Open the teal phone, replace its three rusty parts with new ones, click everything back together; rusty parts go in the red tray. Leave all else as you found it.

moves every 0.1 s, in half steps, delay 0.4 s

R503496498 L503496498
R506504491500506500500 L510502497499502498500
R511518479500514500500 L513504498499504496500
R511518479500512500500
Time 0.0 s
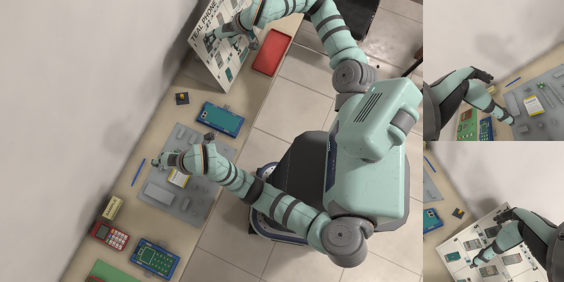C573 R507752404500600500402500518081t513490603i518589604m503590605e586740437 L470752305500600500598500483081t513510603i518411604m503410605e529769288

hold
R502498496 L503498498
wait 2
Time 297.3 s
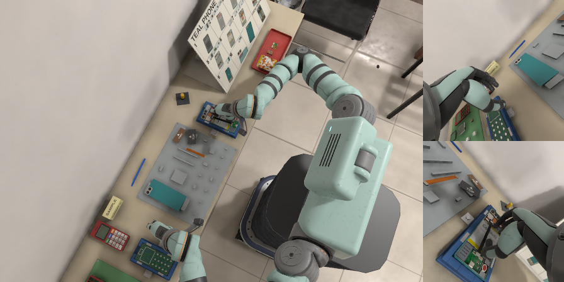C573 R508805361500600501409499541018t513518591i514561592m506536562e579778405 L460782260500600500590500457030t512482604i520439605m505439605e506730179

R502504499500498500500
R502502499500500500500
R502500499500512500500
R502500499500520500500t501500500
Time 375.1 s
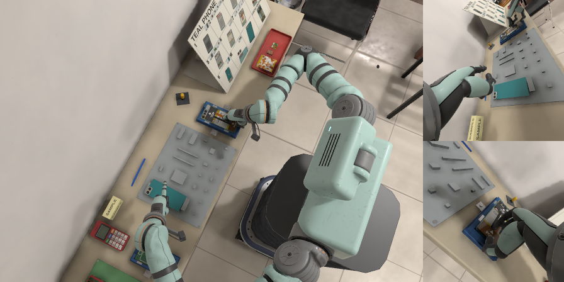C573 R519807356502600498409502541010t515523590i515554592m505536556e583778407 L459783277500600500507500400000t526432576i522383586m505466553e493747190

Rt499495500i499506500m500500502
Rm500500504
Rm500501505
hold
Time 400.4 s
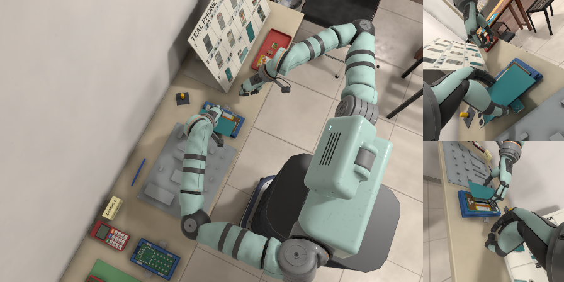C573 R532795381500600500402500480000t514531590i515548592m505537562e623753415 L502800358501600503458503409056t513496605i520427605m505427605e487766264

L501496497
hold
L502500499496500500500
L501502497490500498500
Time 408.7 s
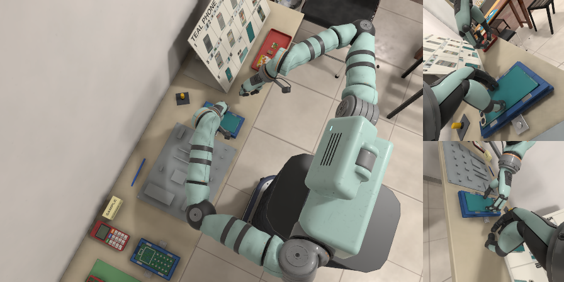C573 R533795380500600500402500480000t514531590i515548592m505537562e623753415 L506804362500600500460500408031t512482604i520439605m505439605e490767270

L503480497t500505501i500498501m500498501
L503478497t499512502i501495501
L501480497t499512502
hold
Li500499500
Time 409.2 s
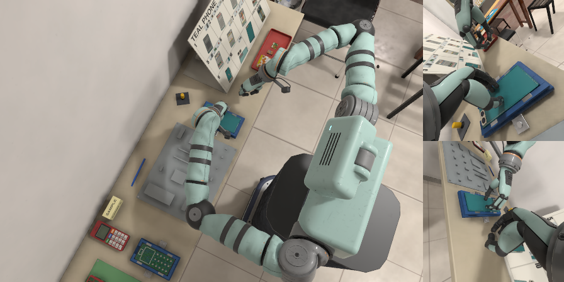C573 R532795381500600500402500480000t514531590i515548592m505537562e623753415 L506803362500600500460500408014t513471602i519444604m505444604e489766269

hold
hold
L520502486500502500500
L538508478500504500500
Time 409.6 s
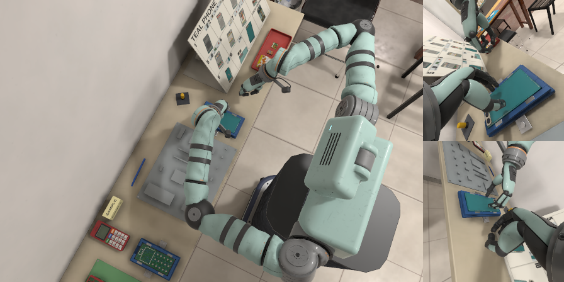C573 R532795381500600500402500480000t514531590i515548592m505537562e623753415 L506800362500600500460500408030t513482604i520439605m505439605e489764270

L544510475501506502500
L538510478500506500500
L525510486
L508508494
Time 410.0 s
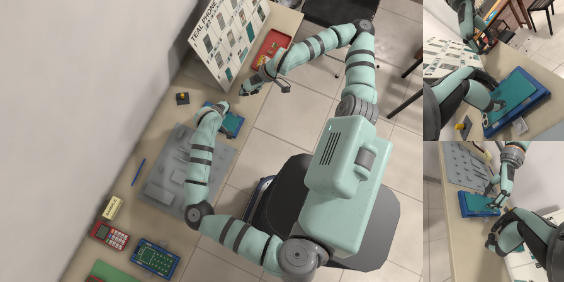C573 R532795381500600500402500480000t514531590i515548592m505537562e623753415 L509801361500600500459500409031t513482604i520439605m505439606e489765269

L501508497
L501506497
L502506499
hold
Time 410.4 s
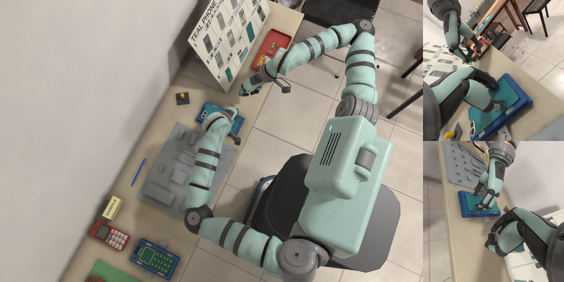C573 R532795381500600500402500480000t514531590i515548592m505537562e623753415 L515803357500600500456500410031t513482604i520439605m505439606e488767266

L501506502m501499500
L502506504m501498500
Li500498500
hold
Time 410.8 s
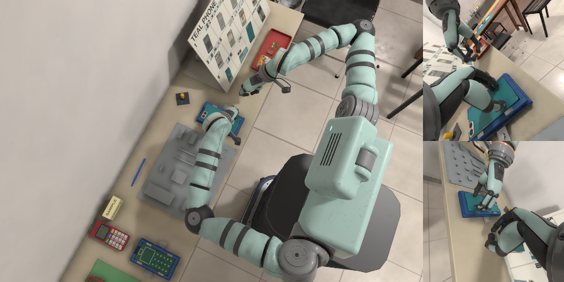C573 R532795380500600500402500480000t514531590i515548592m505537562e623753415 L515804357500600500456500410031t512483604i520440605m505440605e488768267

Lt500497500
Lt500496500i500497501m500498501
hold
Lt500495500
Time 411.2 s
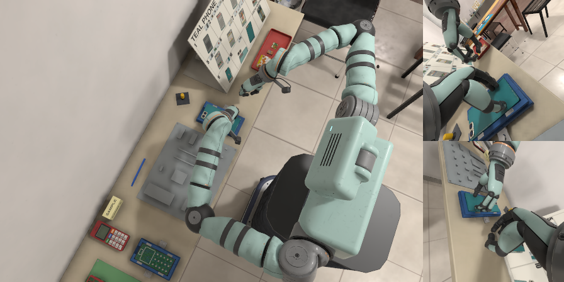C573 R532795380500600500402500480000t514531590i515548592m505537562e623753415 L515804358500600499456500410032t513485604i520440605m506439605e489767267

hold
L502502499t500495500i500497501
L498496501t500494500m499498501
L483486506i501496500
L465480510t500499499
L446484512t500502499i500501499m500501499
L432490516t500503500
L429496517
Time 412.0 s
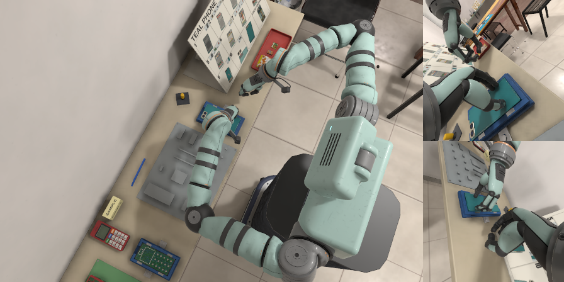C573 R532795381500600500402500480000t514531590i515548592m505537562e623753415 L515803359500600499456500410030t513480605i520438606m505438606e489767268

L433498518i500501500
L447498514t500501500
L462500509
L476504505
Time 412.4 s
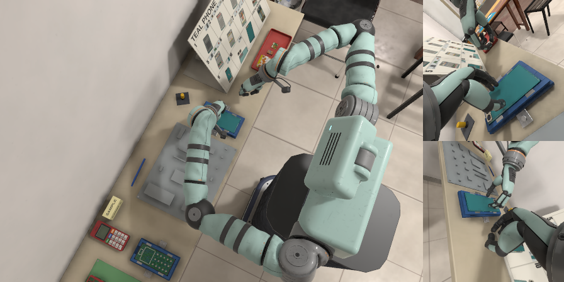C573 R532795381500600500402500480000t514531590i515548592m505537562e623753415 L502801362500600499456500410031t513481604i520438605m505438605e489765270

L486508502
hold
hold
L500498496
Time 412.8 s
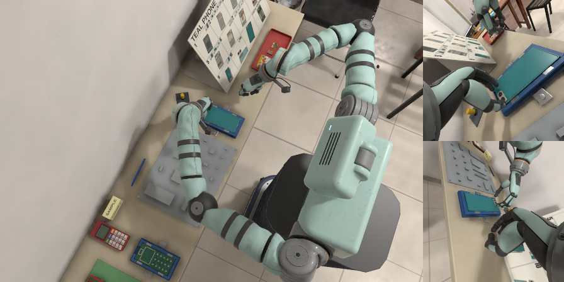C573 R532795381500600500402500480000t514531590i515548592m505537562e623753415 L491802366501600499456500410031t513482604i520439605m505438605e491763274

hold
hold
hold
L500498496
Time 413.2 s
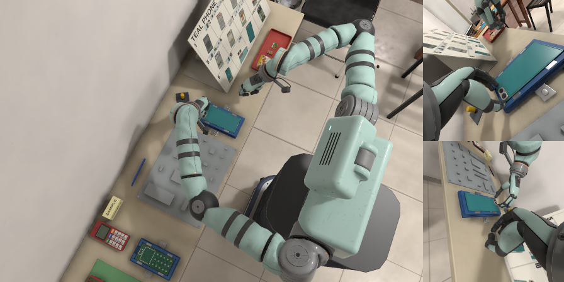C573 R532795381500600500402500480000t514531590i515548592m505537562e623753415 L489803366500600500456500410032t513483604i520439605m505438605e492764275

L499500494
L498500492
L499498487
L499496487
L498496490
L498498492i500501500
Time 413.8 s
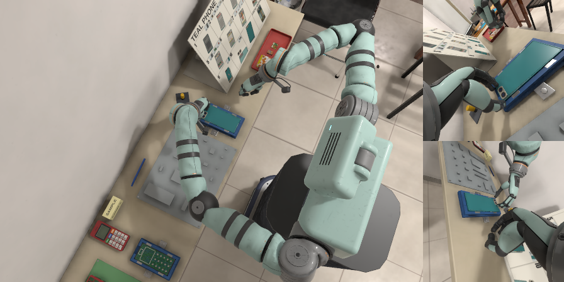C573 R532795381500600500402500480000t514531590i515548592m505537562e623753415 L489804366500600500456500410032t513483604i520439605m505438605e492764275

hold
hold
L499498494
Li500503500
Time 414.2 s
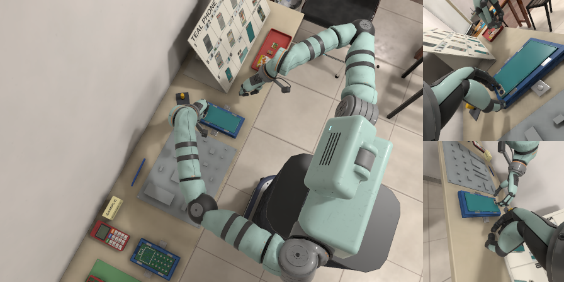C573 R532795381500600500402500480000t514531590i515548592m505537562e623753415 L488804364500600500456500410032t513483604i520438605m505438605e491764273

L498498492
L498498492i499505500
hold
Li499507499
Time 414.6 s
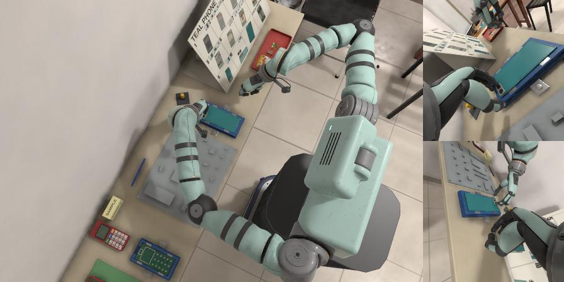C573 R532795381500600500402500480000t514531590i515548592m505537562e623753415 L488804364500600500456500410033t513483604i520436606m505438605e491764273

Li499508499
Li499509498
R503494501t500497500i499503500 L500496496t500504500i499506498m500497500
R511474515t500491500i499509500 L502484499t500509500i500499499m500491500
R521454530t499487500i498514500 L504466498t500514500i500492499m500486500
R526450537t499484501i498516500 L505452478501494502500t500515500i500485500m500486500
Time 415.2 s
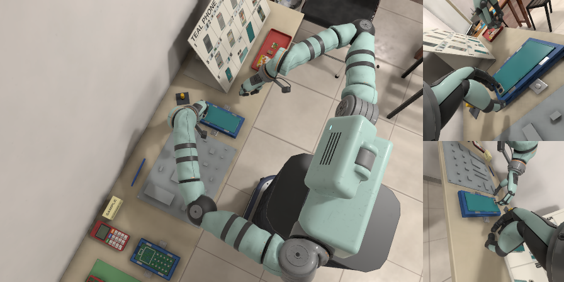C573 R532795381500600500402500480000t514531590i515548592m505537562e623753415 L488803363500600500456500410033t513483604i520435606m505438605e490765272

R524454533t498483504i498517504e531450486 L507450453500484500500i500487500
R515470517t499483509i499517510e516480492 L509456428502474499500
Rt500486510i500510509 L512466411500468500500
Rt500491507i500507506 L512470402499466498500
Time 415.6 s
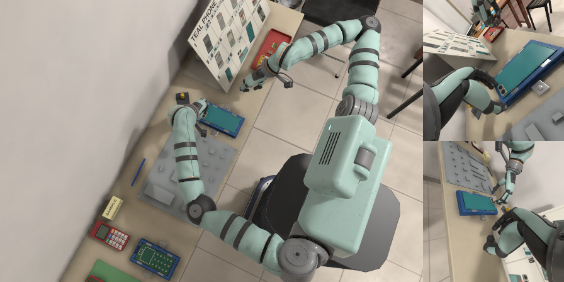C573 R534790384500600500402500480010t514524590i514556592m505537562e627746414 L488800363500600500456500410045t512490605i520434605m505430605e490763272

L513468399499464498500
L515468398499464498500
R504496498 L515468398499464498500
L513468399499464498500
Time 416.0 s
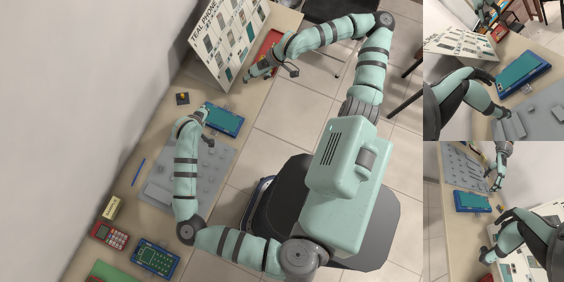C573 R537784389500600499402500480041t513503599i512577601m505537562e631739412 L490791349499600501473500404067t512501604i520422605m505421605e482759255

L512468402499466498500
L509472414499472498500
L507480435497478499500
L506488464497486499500
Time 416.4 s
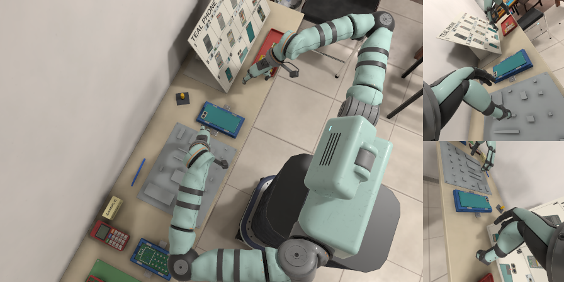C573 R537784389500600499402500480046t513499602i512580603m505537562e631739412 L492785328499600501500501400067t512501604i520421605m505421605e478753233

L501494488
L499496498499500498500
hold
hold
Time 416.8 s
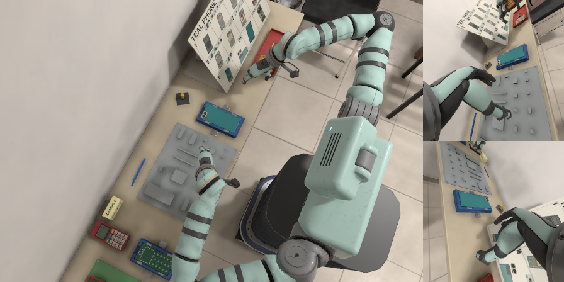C573 R537784389500600500402500480046t513499602i512580603m505537562e631739412 L494779310499600501522501402067t512501604i520421605m505421605e481745215

L503498497
hold
R504496498
R504496498
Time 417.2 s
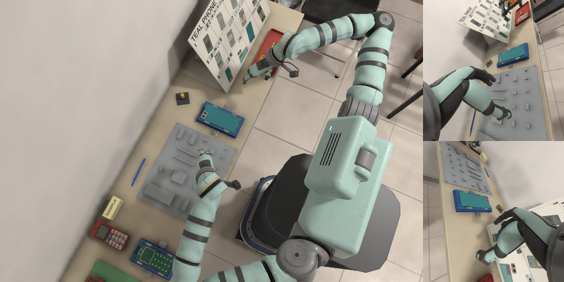C573 R537784389500600500402500480046t513499602i512580603m505537562e631739412 L494779308500600500524500403067t512501604i520421605m505421605e481744214

hold
hold
hold
hold
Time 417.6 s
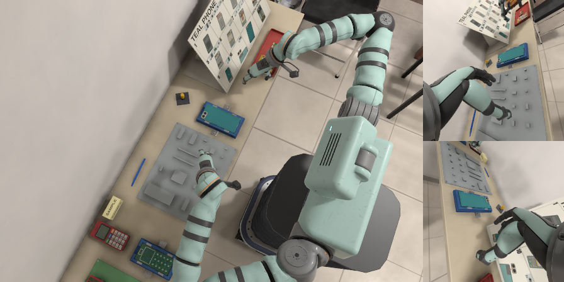C573 R537784389500600500402500480046t513499602i512580603m505537562e631739412 L494779308500600500524500403067t512501604i520421605m505421605e481744214

hold
hold
hold
hold
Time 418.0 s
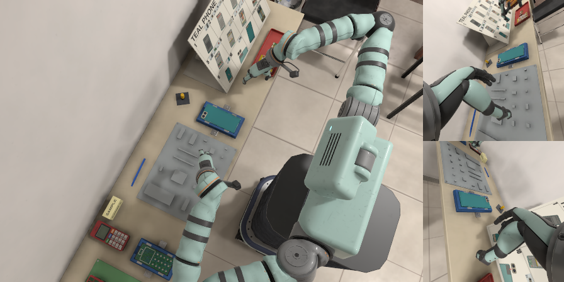C573 R537784389500600500402500480046t513499602i512580603m505537562e631739412 L494779308500600500524500403067t512501604i520421605m505421605e481744214

hold
hold
hold
hold
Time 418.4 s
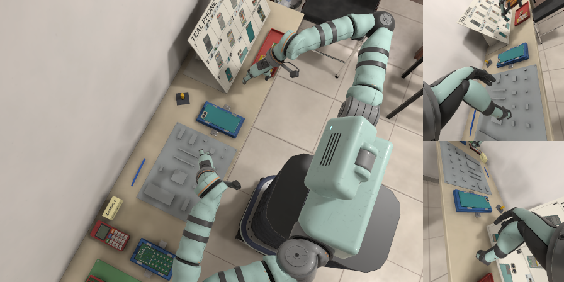C573 R537784389500600500402500480046t513499602i512580603m505537562e631739412 L494779308500600500524500403067t512501604i520421605m505421605e481744214

done
